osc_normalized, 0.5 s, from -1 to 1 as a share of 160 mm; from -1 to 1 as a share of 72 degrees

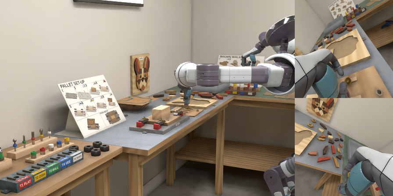R 569 -333 224, -1 0 -100, 100 -1 -1, 14, tips 22 34 153, 23 82 155, 8 55 93. L 684 270 35, 3 -3 -100, -50 87 -4, 10, tips 24 -37 133, 26 -79 135, 8 -54 93. Base. Camera -807 2355 555, 65 -74 -18, -75 -66 -1

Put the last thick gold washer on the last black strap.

[0.000, 0.000, 0.000, 0.000, 0.000, 0.000, 0.76, 0.000, 0.000, 0.000, 0.000, 0.000, 0.000, 0.000, 0.000, 0.000, -0.038, -0.025, -0.122, 0.000, 0.000, 0.000, 0.84, 0.000, 0.000, 0.000, 0.000, 0.000, 0.000, 0.000, 0.000, 0.000, 0.000, 0.000, 0.000]
